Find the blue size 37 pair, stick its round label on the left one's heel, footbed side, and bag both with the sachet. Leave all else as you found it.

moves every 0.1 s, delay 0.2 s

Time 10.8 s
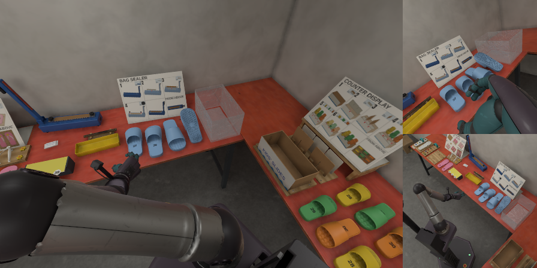C548 R418661359438558553566500576047t515516624i523578625m506578625r490540566l479539560e446556272 E458548

B533510478
R499501502 B542513472
B549515466
B556517462
B561518458
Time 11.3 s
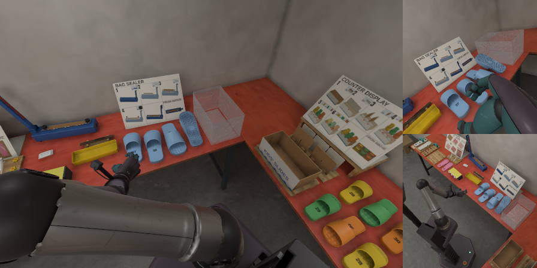C548 R417661359438557553566500576047t515516624i523578625m506578625r490540566l479539560e443556274 E458548

B564519456
B565519455
B566519455
B564518456
B560517459
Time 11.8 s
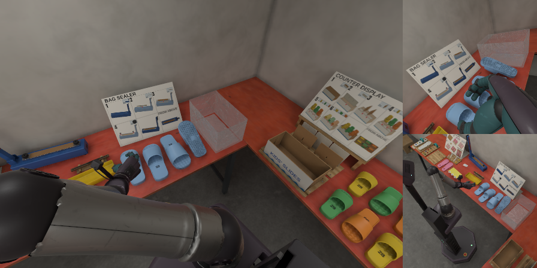C548 R418661359438558553566500576047t515516624i523578625m506578625r490540566l479539560e443556275 E458548

B554516463
B547515468
B538512473
B529509479
B519506486
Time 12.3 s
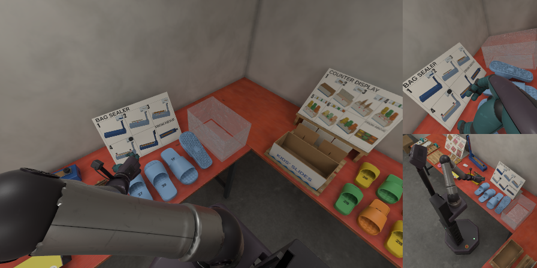C548 R418662359438558553566501576047t515516624i523578625m506578625r490540566l479539560e446556273 E458548

B509503494
hold
hold
hold
hold
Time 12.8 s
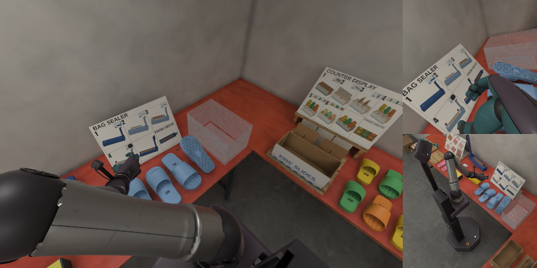C548 R418661359438557553566501576047t515516624i523578625m506578625r490540566l479539560e447556271 E458548

hold
hold
hold
R503499505499498498500
R505499511497495495500
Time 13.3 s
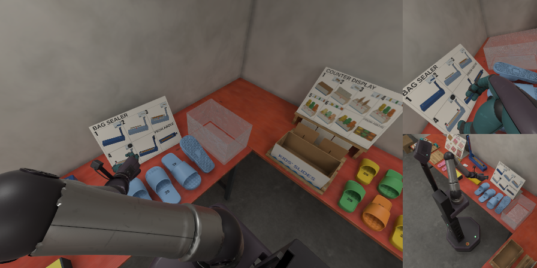C548 R418661359438558553566500576047t515516624i523578625m506578625r490540566l479539560e446556272 E458548

R509499523494491489500
R513498535491486484500
R517498549487480478500
R522499559484476474500
R527501565482474473500
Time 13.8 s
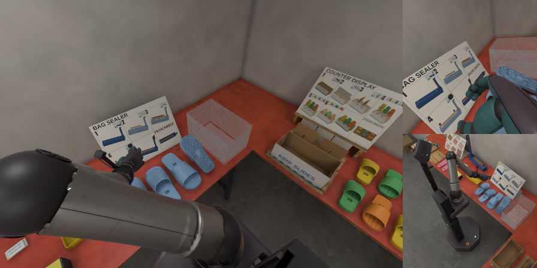C548 R420662369442572538553498584047t515516624i523578625m506578625r490540566l479539560e450552281 E458548

R531502566482473473500
R534504564482473475500
R535506562483473478500
R537509561482472480500e539513576
R540514563481470481500e536525577
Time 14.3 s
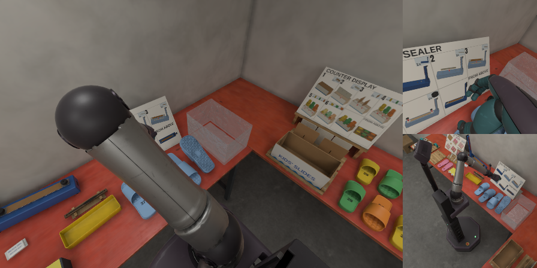C548 R432665394467594498518508598047t515516624i523578625m506578625r490540566l479539560e463549310 E458548

R543519563480467481500
R546525561479464482500
R548531556479462483500
R548536549481461485500
R545539540483462487500
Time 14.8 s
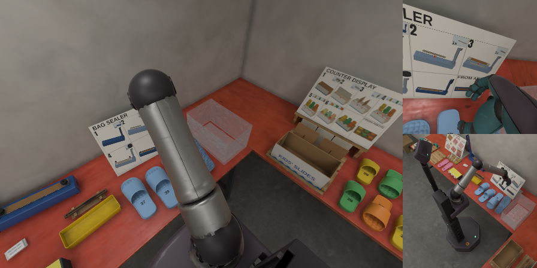C548 R451674418504593463478537590047t515516624i523578625m506578625r490540566l479539560e476565342 E458548

R539537530485465490500
R532532522488471492500
R523523514492479494500
R515515508495486496500
hold
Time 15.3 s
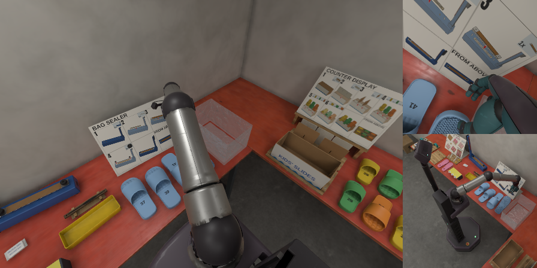C548 R468688430538580454449559562047t515516624i523578625m506578625r490540566l479539560e483594360 E458548

R503503501
hold
hold
hold
hold
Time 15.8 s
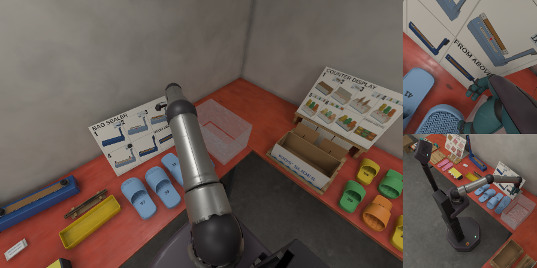C548 R470690432542579455446562557047t515516624i523578625m506578625r490540566l479539560e484599361 E458548

hold
R500499498
R500499497
hold
hold
R500499498
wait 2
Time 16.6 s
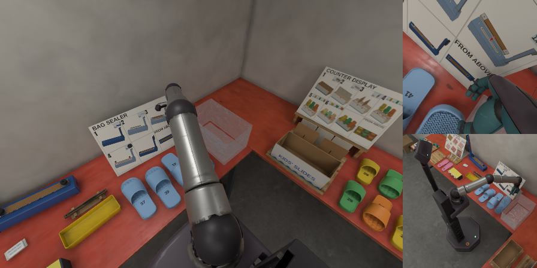C548 R470690431542579455446562557047t515516624i523578625m506578625r490540566l479539560e484599361 E458548

R502504497
R504509494
R508517490500499500500
R511522487
R513522484
R515518483
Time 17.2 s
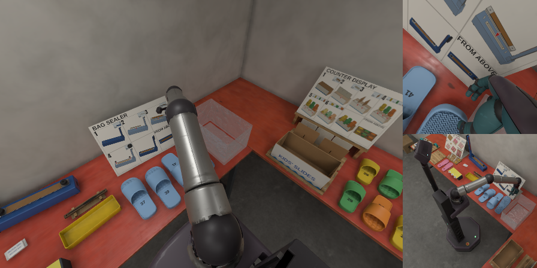C548 R472695429542579455446562557047t515516624i523578625m506578625r490540566l479539560e484598361 E458548

R515514483
R516511483
R514509484
R512506487
R508504491
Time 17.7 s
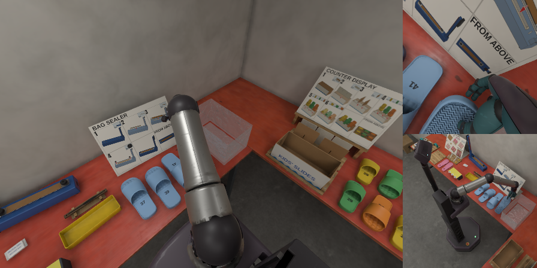C548 R477701422542579455445562557047t515516624i523578625m506578625r490540566l479539560e486593360 E458548

hold
hold
hold
Rt500506500i500495500m500496500
hold
Rt500506500i500495500m500496500
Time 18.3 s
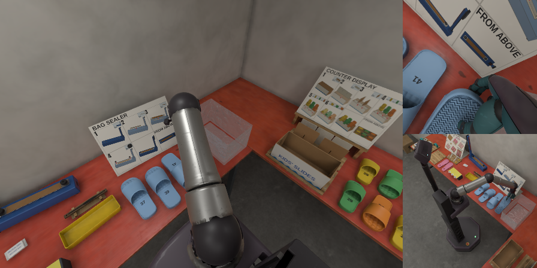C548 R479703420542579455445562557045t515517624i523577625m506577625r490540566l479539560e487592360 E458548

Rt500505500i500495500m500496500
Rt500504500i500495500m500496500
Rt500504500i500495500m500496500
Rt500504500i500495500m500496500
Rt500504500i500495500m500496500
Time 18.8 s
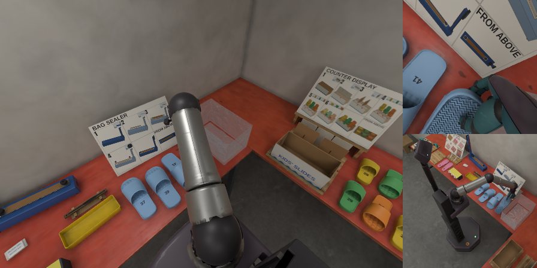C548 R479703420542579455445562557029t515525624i523568625m506570625r490540566l479539560e487592360 E458548

Rt500505500i500495500m500496500
Rt500502500i500495500m500496500
Rt500499500i501500500m500496501
Ri500501500m500496501
Rm500495500
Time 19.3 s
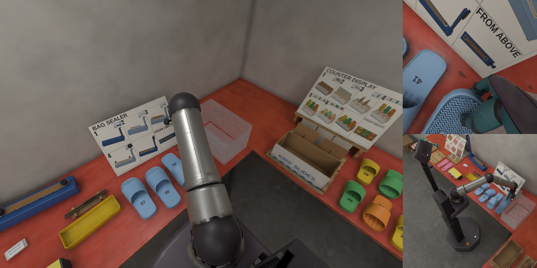C548 R479703420543579455446562557021t515527625i524563626m506564625r490540566l479539560e487592360 E458548

Rm500494500
Rm500494500
Rt501517496i499492498m500493497r500500499l500500499
Rt503532488i498485495m499488492r500500497l500500497
Rt505542479i497480492m499483488
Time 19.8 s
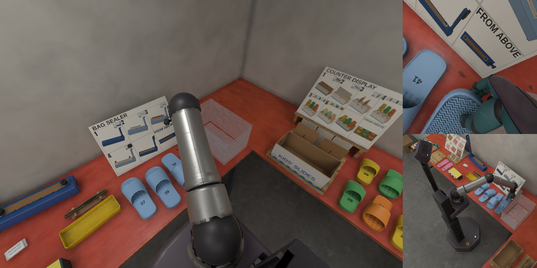C548 R479703420543579455445562557018t515528625i523562625m506558626r490540566l479539559e487592360 E458548

Rt506540480i498483493m499481488r500500497l501500497
Ri498483493m500480489r500500497l501501498
Rl501501498
Rt505537482r500500497l500500498
hold
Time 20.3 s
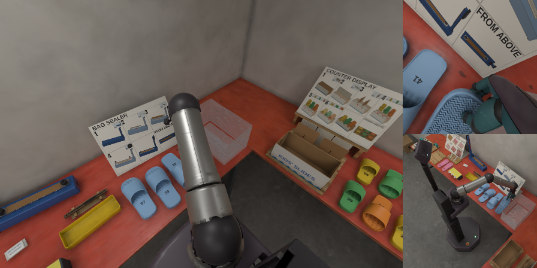C548 R479703420543578455446562557009t515533623i525557624m506557624r490540561l479540555e487592360 E458548

Rr500500497l500500498
hold
hold
Rt505536481r499501499l500501499
hold
hold
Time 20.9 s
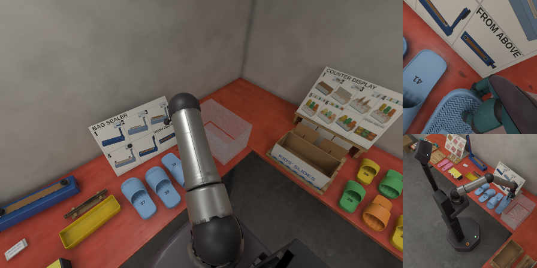C548 R479703420543579455446562557008t515533623i525557624m506557624r490541557l478542551e487592360 E458548

Rr500501499l500501499
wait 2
Rt506536482r500502499
hold
R500499499
R500495499
R500488499
R500476499502500501500
R500464499503500502500
R501452499504500504500
R501443499506500506500t505537481i496486494m499484491
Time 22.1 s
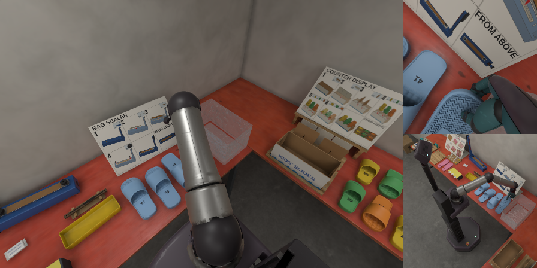C548 R479698420542579456445561557008t516533623i525557624m506556624r490543556l478542551e487587358 E458548

R501435500510501510500
R500429500514501513500m500487493
R500424501518502517500
R499423501520501519500
R498428503523501521500t503538480m503489494
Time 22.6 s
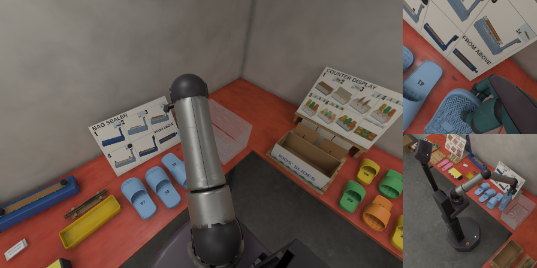C548 R479674421531589467439545565006t516533624i522556623m502552622r490543556l478542551e496564348 E458548

R497438504524501523500e544461463
R495453506526501524500e552475471
R493466508526501524500
R493480508524501522500
R493489508522501520500t502538480
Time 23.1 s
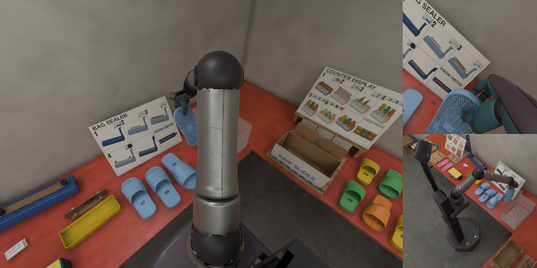C548 R476648425500600500432500574006t516533624i522557623m501552622r490543556l478542551e516549334 E458548

R493494507520500519500
R493495508519500518500
R494493508519500518500
R494492508518500517500
R495491508518501516500
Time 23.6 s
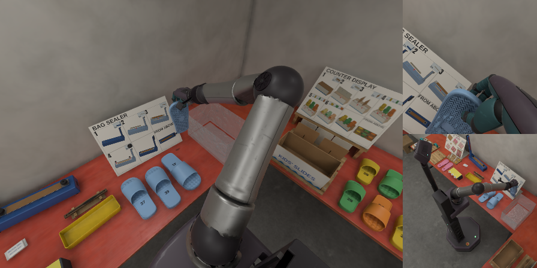C548 R471645429474592529438461568007t515533624i522557623m501552622r490543556l478542551e553568336 E458548

R495491507516501514500t501538480
R497494505513501511500e529588500
R498496502508500508500e515560499
hold
R499499499502500502500
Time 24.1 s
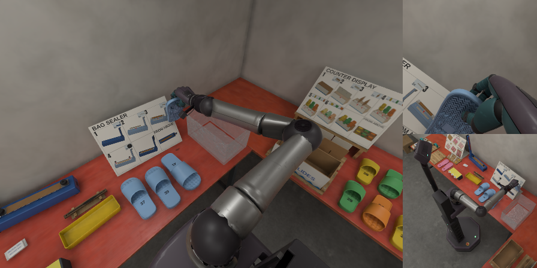C548 R468642433457577548448436557007t514533623i522556623m501553622r490543556l478542551e572606337 E458548

Rt502537480m504486493
hold
hold
hold
hold
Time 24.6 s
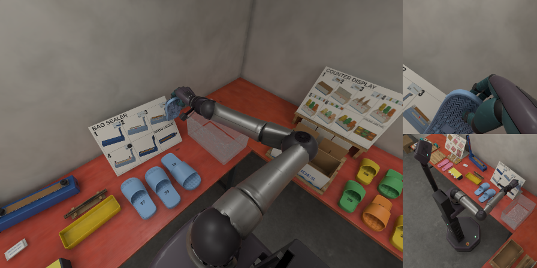C548 R468641434456574550450433555007t513534623i522556623m502555623r490543556l478542551e573610337 E458548

R499499498
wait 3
R499499499 B499500500
R499499500 B498501500
R499498502 B497502500
R499498503t501537481i498485494 B496503500
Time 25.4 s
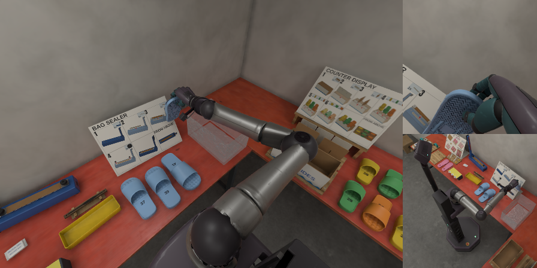C548 R468642434455574550450433555007t513534623i522556623m502555624r490543556l478542551e573610337 E458548

R499498505 B495503500
R499499507 B495504500
R500499508 B494505500
R498499509 B493505500
R498498510 B492505500
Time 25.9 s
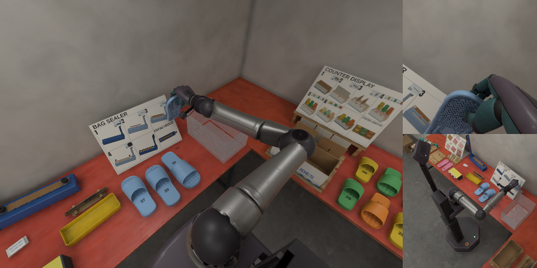C548 R467642437455574550450433555007t511534623i522556624m502556624r490543556l478542551e571609339 E458548

R499498512 B491506500
R498499513i499486494m503483491 B490507500
R498499513 B489507500
R497499515 B489508500
R498499516 B489508500
